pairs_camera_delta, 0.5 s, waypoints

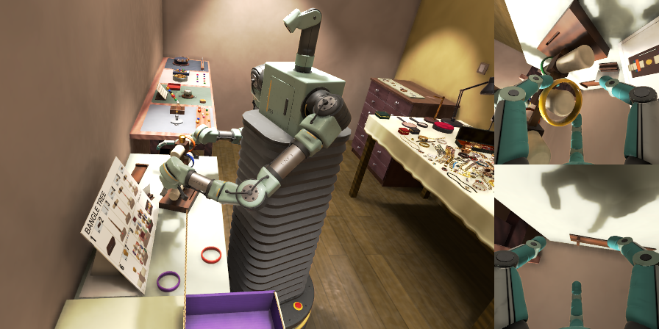R -402 -44 1609, -83 42 37, -29 24 -92, 104, tips 0 -60 147, 52 30 147, -52 30 147. L -306 69 1289, -26 21 94, -46 83 -31, 81, tips 0 48 147, 42 -24 147, -43 -24 147. Base. Camera 890, 11 -86 -49

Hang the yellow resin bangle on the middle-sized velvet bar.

R: position x=+0 y=+0 z=+0 rotation rx=+0.1 ry=+0.0 rz=+0.0 grip=+1 thumb thumb_x=+0 thumb_y=+0 thumb_z=+0 index index_x=+0 index_y=+0 index_z=+0 middle middle_x=+0 middle_y=+0 middle_z=+0 | L: position x=+4 y=-7 z=+27 grip=-15 thumb thumb_x=+0 thumb_y=+0 thumb_z=+0 index index_x=-21 index_y=+4 index_z=-4 middle middle_x=+22 middle_y=+3 middle_z=-3 | base forward=+0 left=+0 turn_left=+0.0
